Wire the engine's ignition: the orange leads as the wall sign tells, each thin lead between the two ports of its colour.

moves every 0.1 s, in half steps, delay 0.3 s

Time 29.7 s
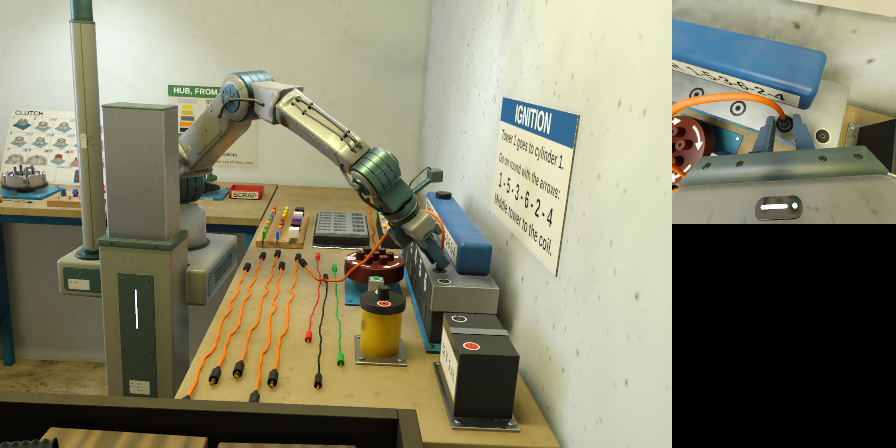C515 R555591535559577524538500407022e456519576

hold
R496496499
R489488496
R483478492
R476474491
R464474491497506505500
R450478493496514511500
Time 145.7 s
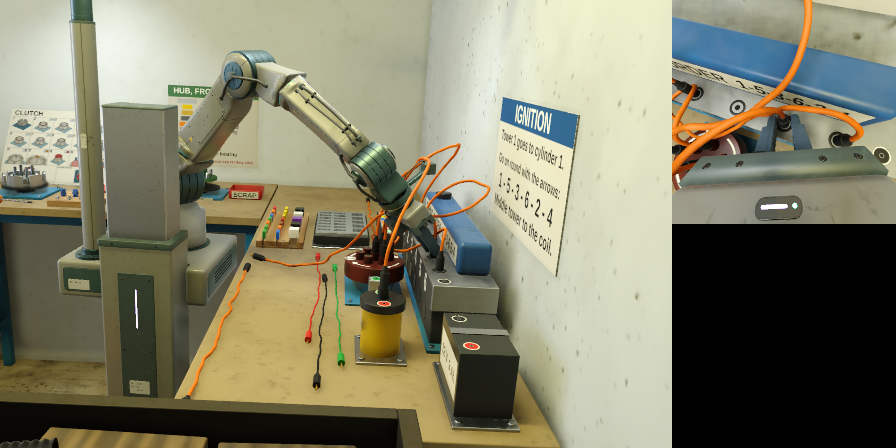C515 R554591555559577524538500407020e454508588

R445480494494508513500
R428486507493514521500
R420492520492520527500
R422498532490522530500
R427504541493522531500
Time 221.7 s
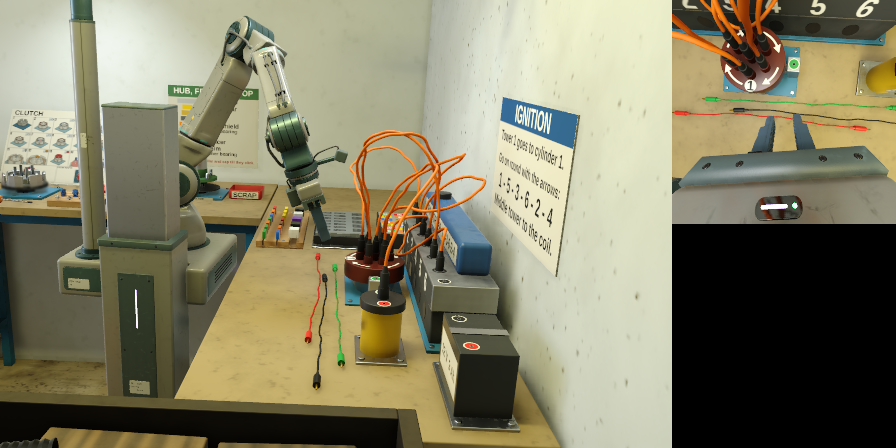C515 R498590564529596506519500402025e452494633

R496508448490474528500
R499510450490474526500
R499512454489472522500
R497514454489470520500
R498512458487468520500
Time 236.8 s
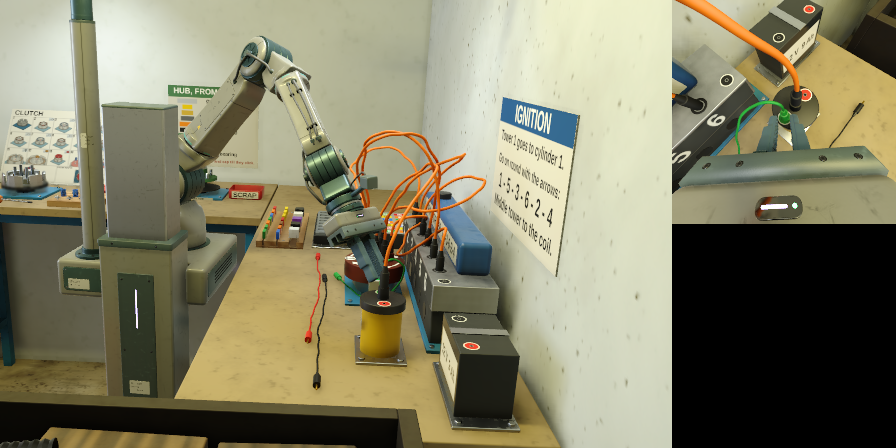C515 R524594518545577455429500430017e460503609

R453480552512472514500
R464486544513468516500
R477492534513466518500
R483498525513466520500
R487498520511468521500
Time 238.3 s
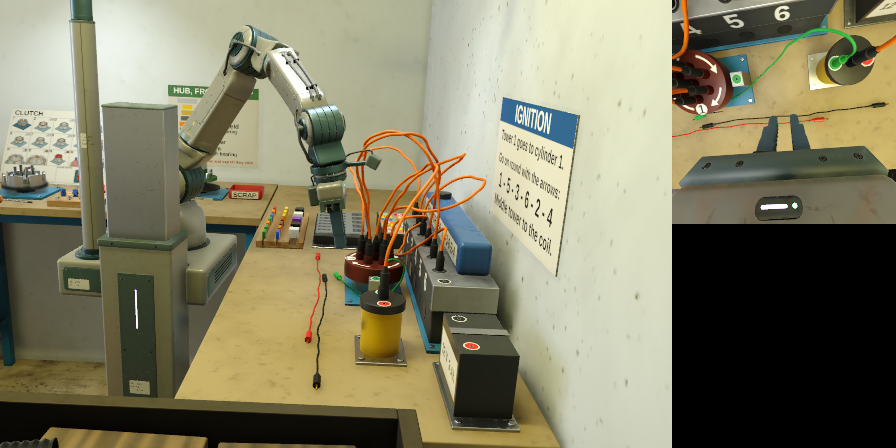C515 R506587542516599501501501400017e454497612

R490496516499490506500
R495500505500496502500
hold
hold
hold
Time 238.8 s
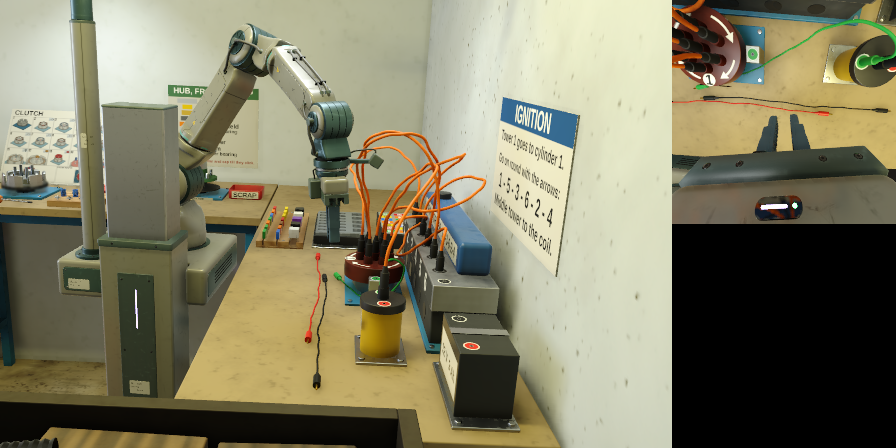C515 R503586547506600501516500401017e453496615

B494500500
B482500500
B469500500
R499500494 B458500499
B449500499
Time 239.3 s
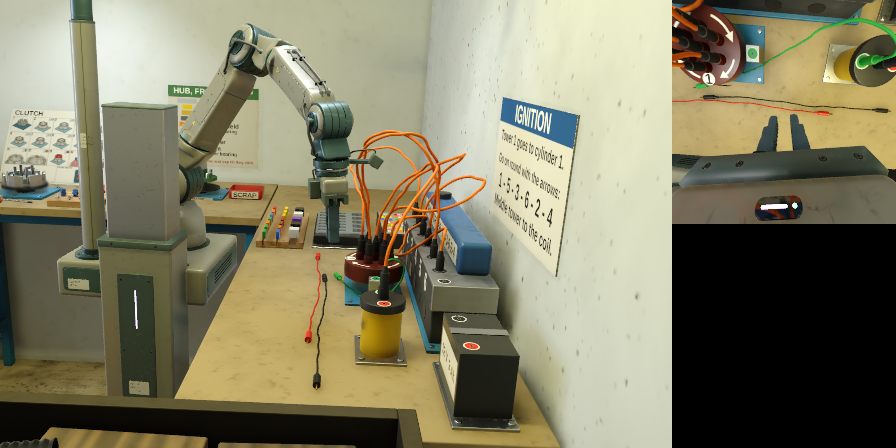C515 R503586545506600501516500401017e453496612

B442500499
B437500499
B435500499
B436500499
B439500500
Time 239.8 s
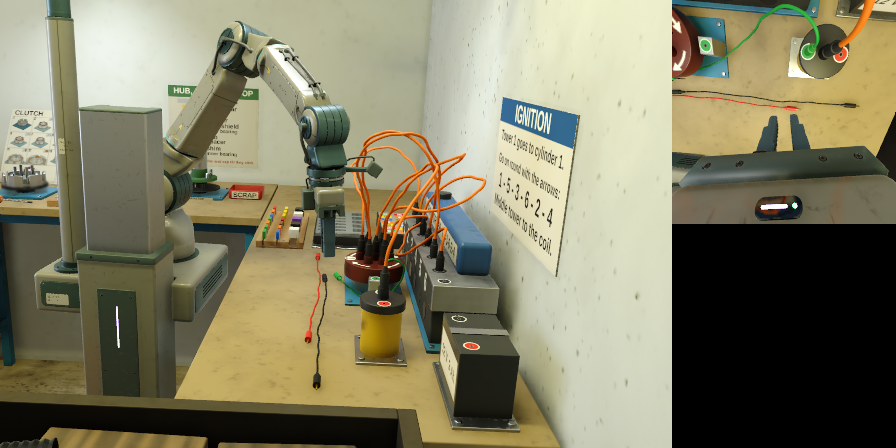C515 R500586516506600502515501401017e450496584

B444500500
B452500500
B463500500
B475500500
B487500500
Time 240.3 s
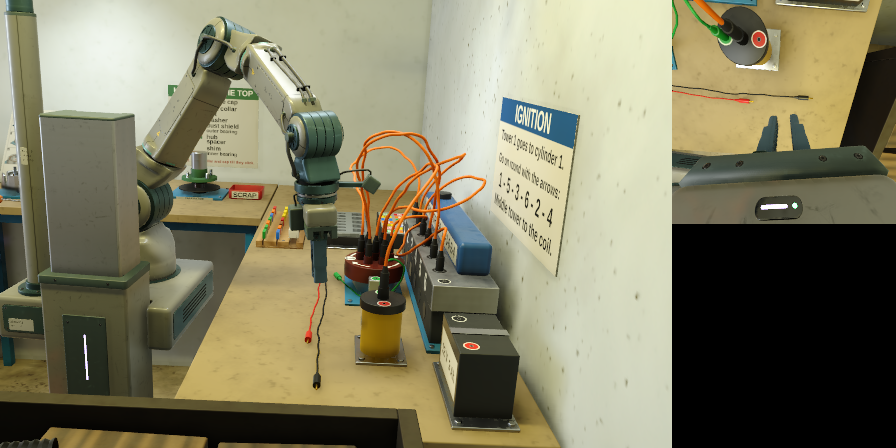C515 R497586485507600502515501401017e448496553

hold
hold
hold
hold
R500502502
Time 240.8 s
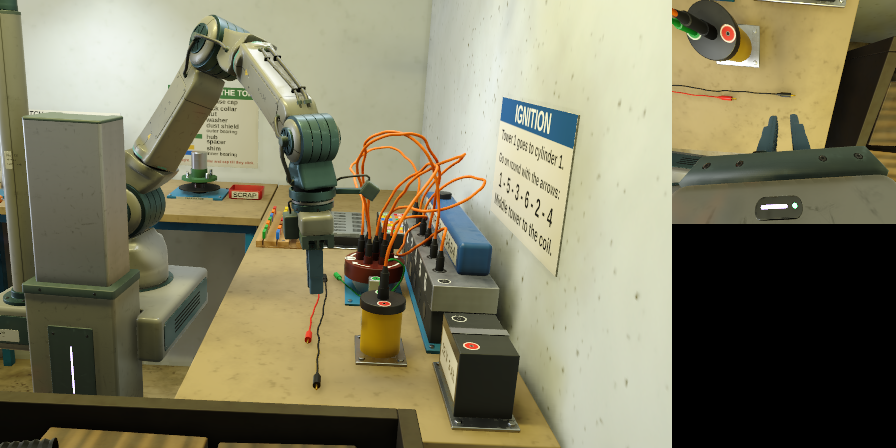C515 R497586478506600502515501401017e447496546

R499508518498496502500
R496516539499490506500
R491522558498482510500
R488524567494476515500
R486522567493470519500
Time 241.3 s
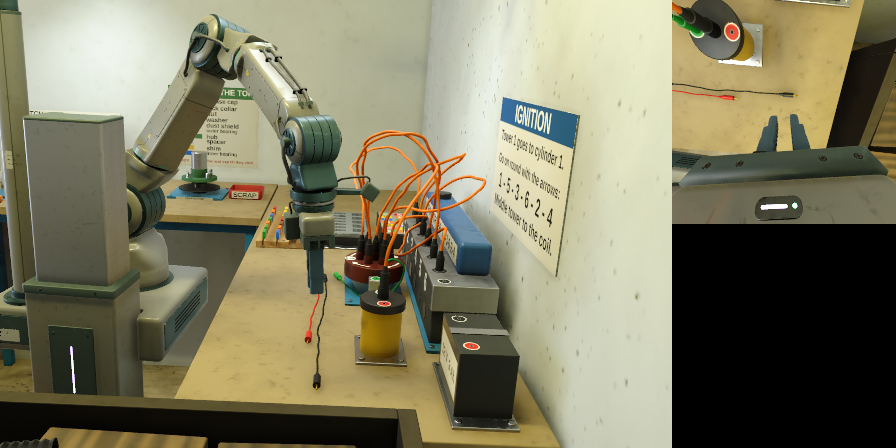C515 R496587481505600501517500402017e447496547

R485516561491468520500
R484512553491468520500
R485510549491470518500
R486508545489470518500
R486506543489468518500
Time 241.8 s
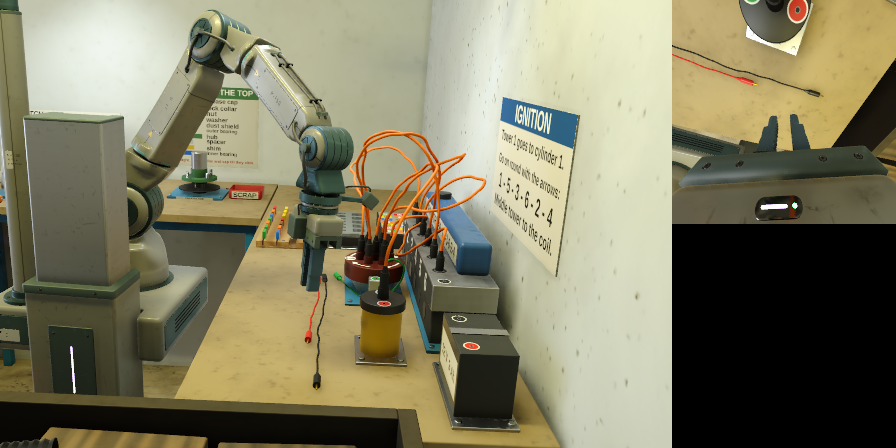C515 R493593499489599493544499410017e444493558

R486504541487468518500
R486504539486468516500
R486504539486468514500
R486504539486468514500
R488504538484470515500
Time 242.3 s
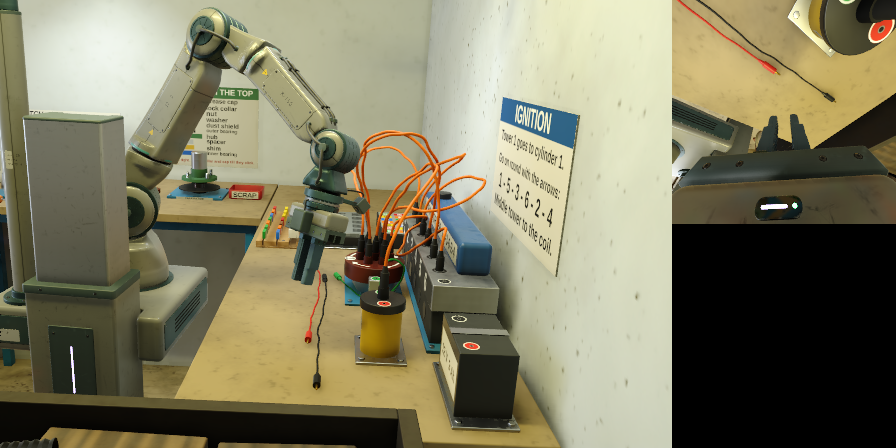C515 R489594510478595477568498427017e441491567

R490506538482470513500
R490506538481468511500
R490506538481468511500
R493510535481468511500
R497514535481468509500
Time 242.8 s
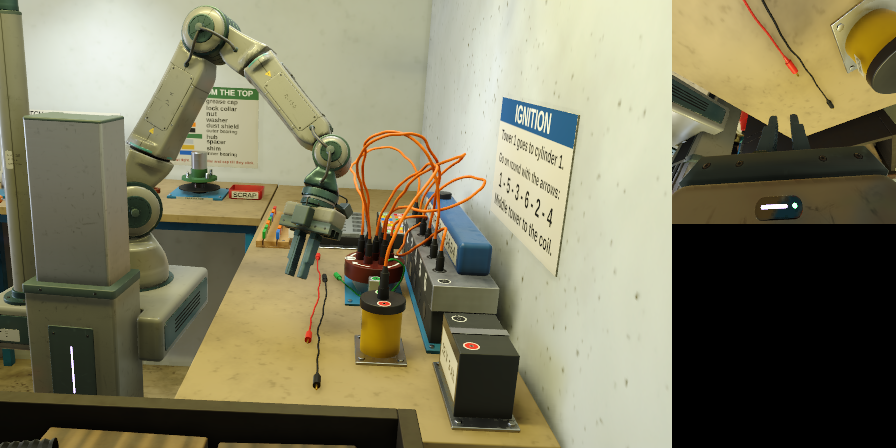C515 R486596520477587456587498450017e436490576

R501518534481470507500
R505522534481470507500
R515530530481470507500e515526560
R522536525482472505500e524534565
R527538518484476502500
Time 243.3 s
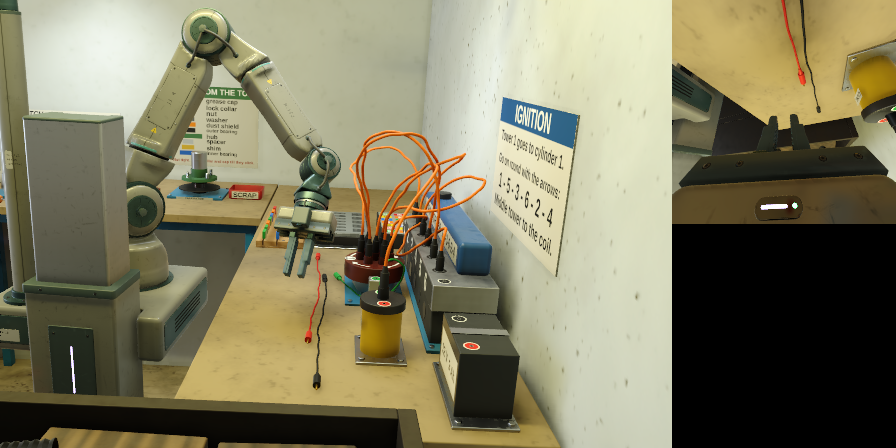C515 R485599529485576437597498475017e434491584

R530540512486480502500
R529534506490486501500
R523526503494490499500
R512514500
R504506499500498500500
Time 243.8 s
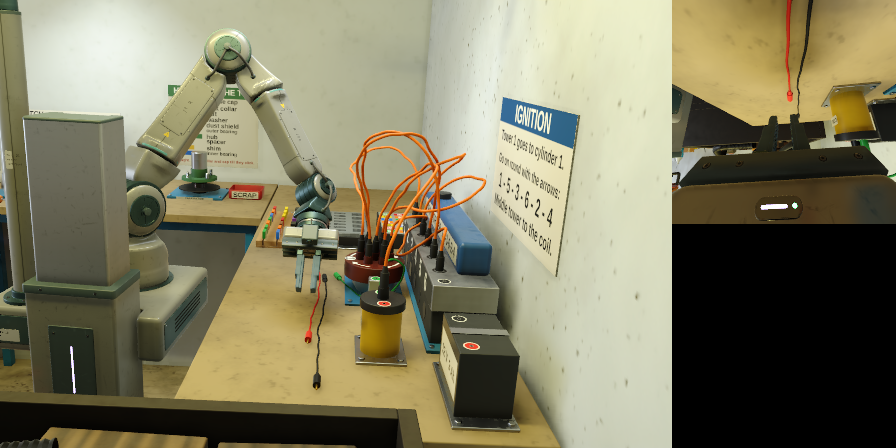C515 R492610534498565424600500498017e443502602

R500500500
hold
hold
hold
hold
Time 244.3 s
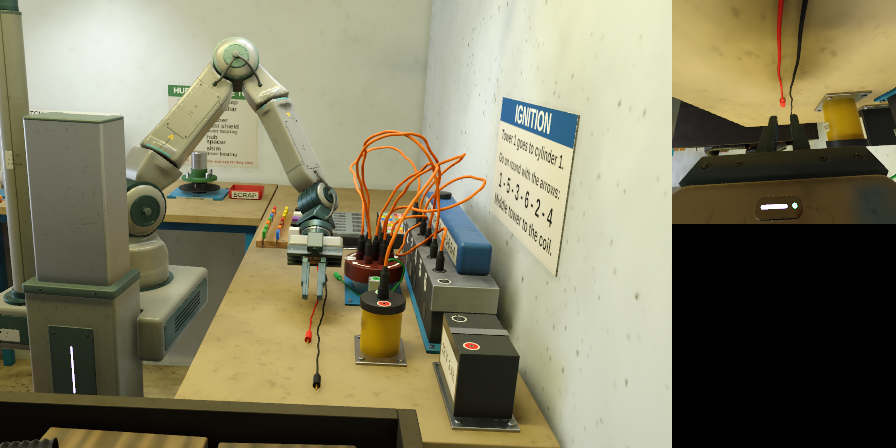C515 R494611534500564423600500501017e445504603

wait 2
R500510486
R499522470500502500500
R499534454500504500500
R498540444500504500500
R499536450
R498530462500502500500
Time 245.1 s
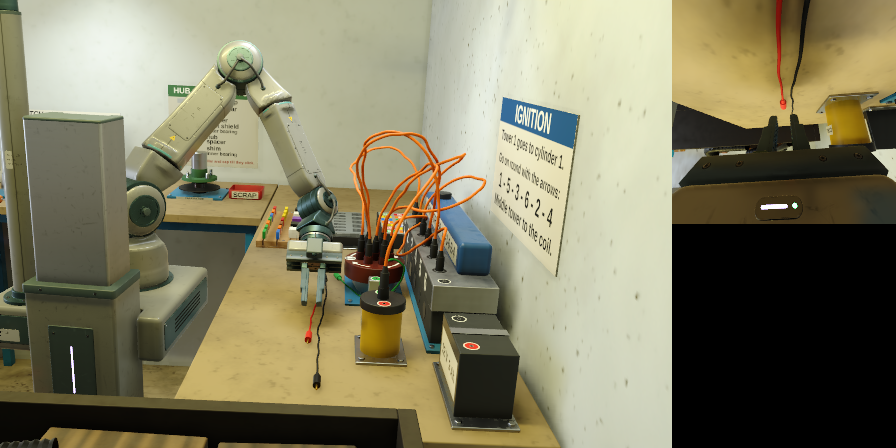C515 R494616528499564423600500499017e449508604

R498524474
R499520480
R500514488
R501510494
hold
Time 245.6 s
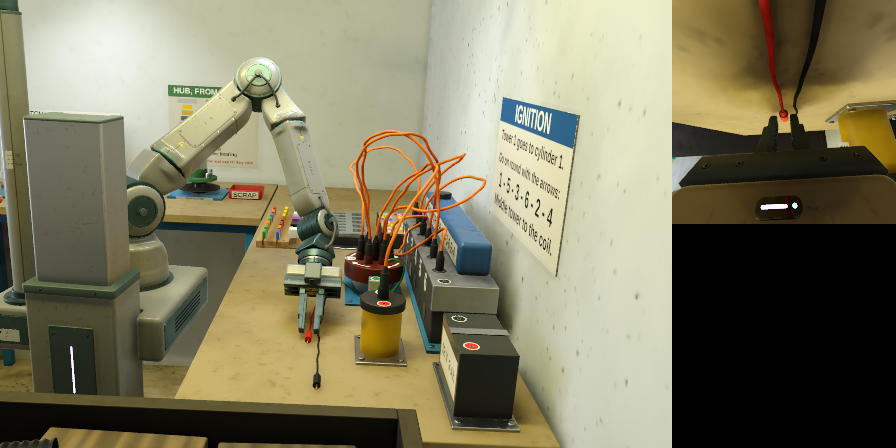C515 R493624519498564423600500497017e459516603

R500506498500500500483
hold
R499506496
hold
hold
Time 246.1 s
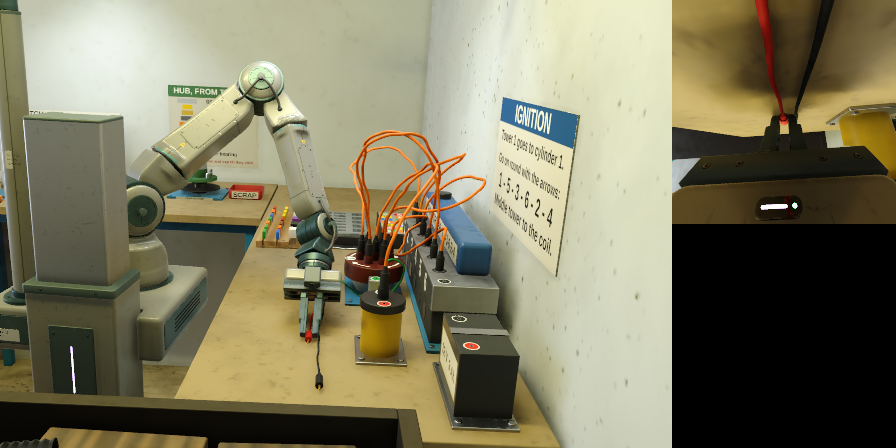C515 R493624518499564423600500498011e459517604

hold
hold
hold
hold
hold
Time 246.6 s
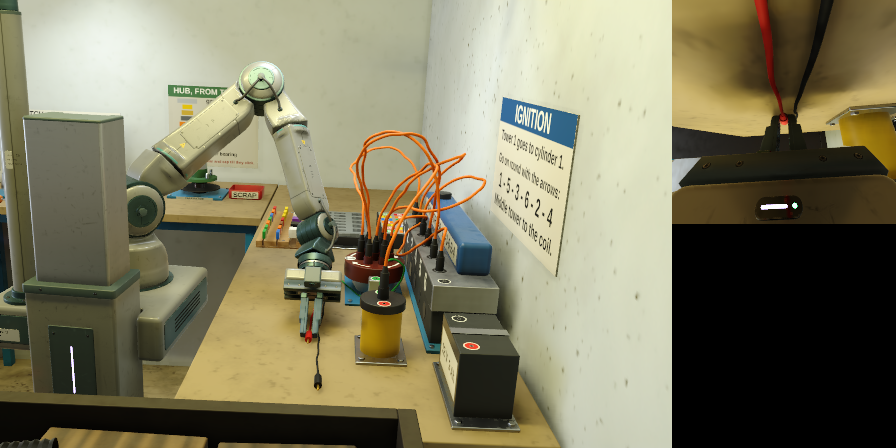C515 R493624518498564423600500498011e459517604

hold
hold
hold
hold
hold
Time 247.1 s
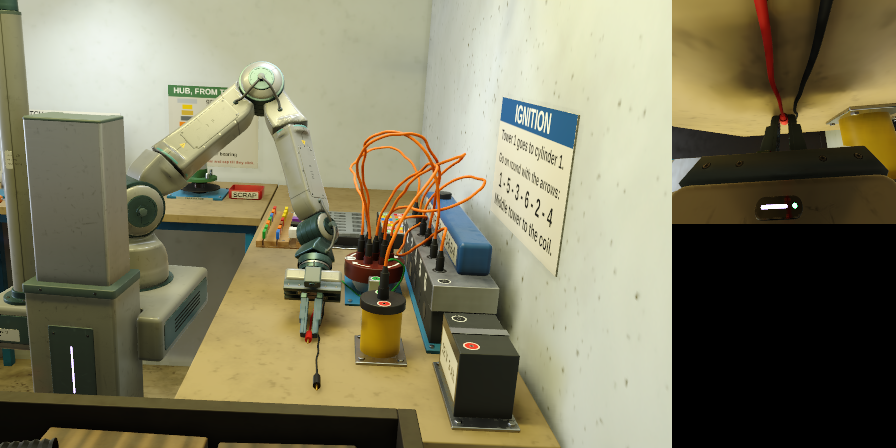C515 R493624518498564423600500498011e459517604

hold
hold
hold
hold
R495488497506504501500
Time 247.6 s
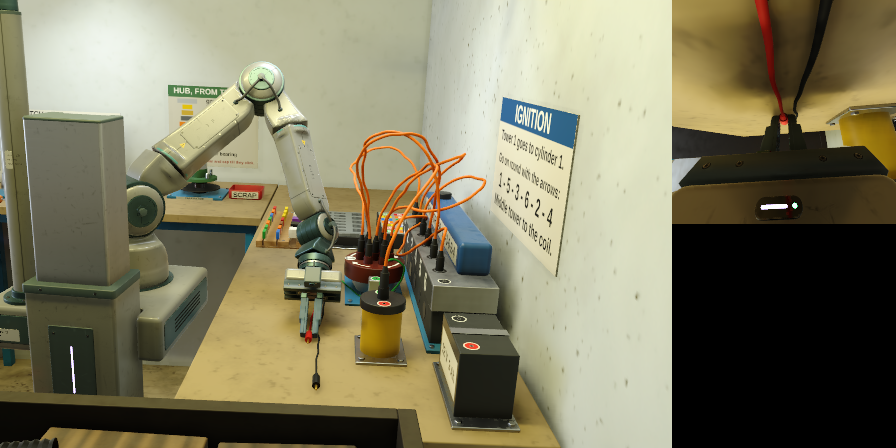C515 R493624518498564423600500498011e459517604

R487470494512508500500
R472452486520514499500
R455446483524520496500
R442448474526524496500
R432452468528524496500
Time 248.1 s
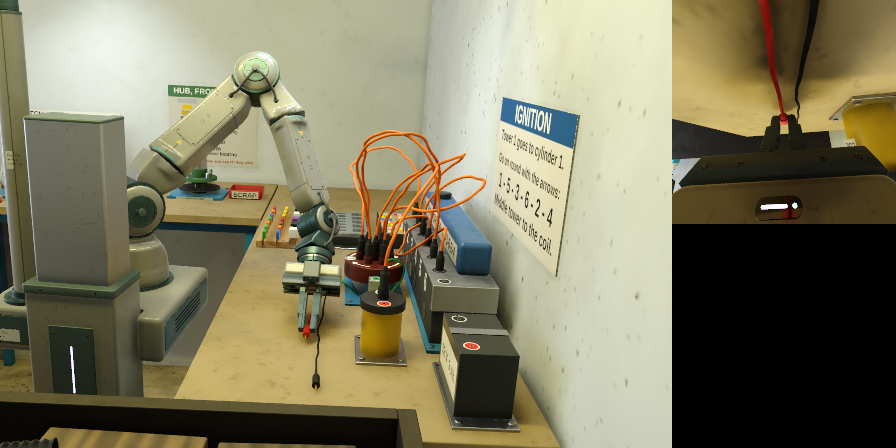C515 R490619517494570429600500492011e455507594

R429456460527524494500
R426458454527524494500
R428460448527522492500
R433460441527520492500
R438460435525516490500
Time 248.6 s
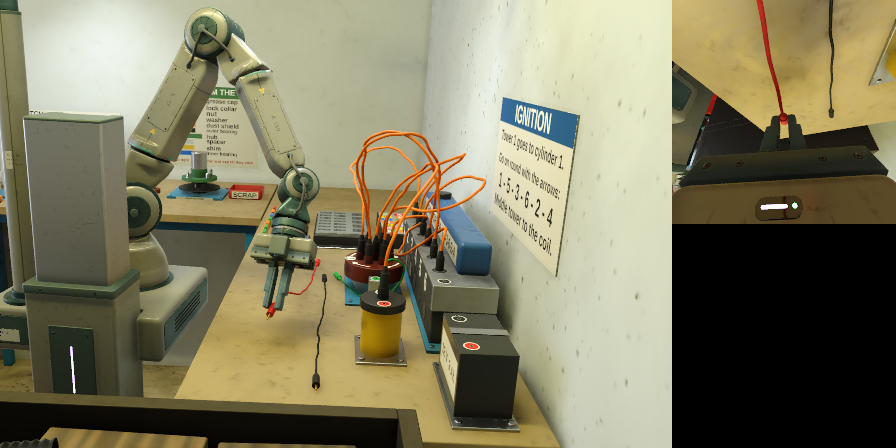C515 R473606507485586451596500470011e434489569

R447458429523514491500
R456458424521512491500
R463458419521508491500
R475458413519504491500
R487456411519504491500
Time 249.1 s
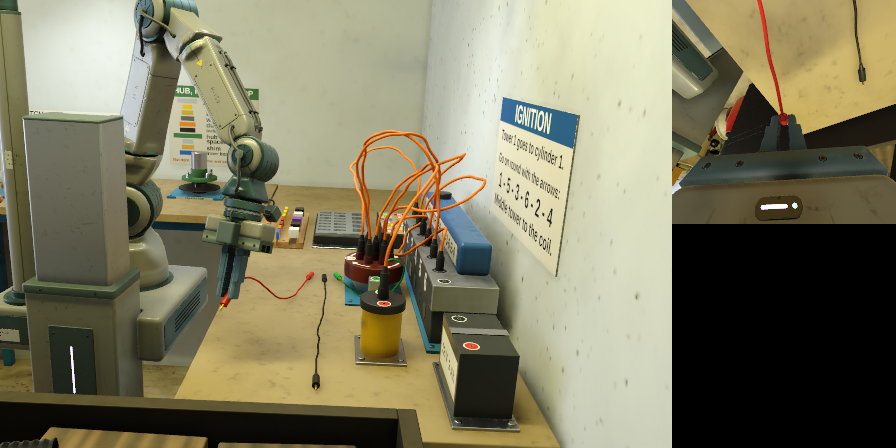C515 R457595489487596474590500456011e418483556

R499456411519502491500
R511456409517502489500
R525458411517504489500
R540460415519506489500
R555464423521508489500
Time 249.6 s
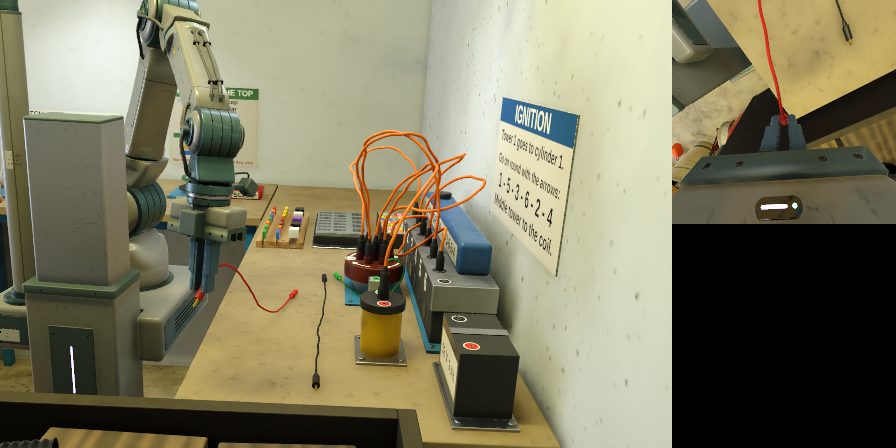C515 R454583465495600492588500453011e426487544

R571468435520510487500
R588472450520516485500
R600478465520520485500
R606486480520522485500
R610492494518524485500
